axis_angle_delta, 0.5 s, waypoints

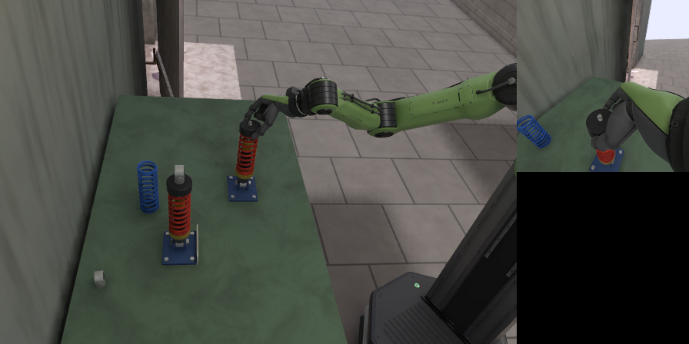R 574 -530 233, 60 -12 -79, -19 -98 0, 35, tips 14 13 124, 15 80 125, 6 46 63, -10 43 55. Base. Camera 1123 253 916, -46 -60 -66, -85 52 11

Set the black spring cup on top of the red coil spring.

position: -0.2 0.0 0.2; rotation: 0.12 0.14 -0.98 0.3; gripper: 4.4; thumb: 0.0 -0.7 0.0; index: 0.0 0.8 0.0; middle: 0.0 -0.1 0.3; ring: 0.0 -0.1 0.3
base: 0.0 0.0 0.0
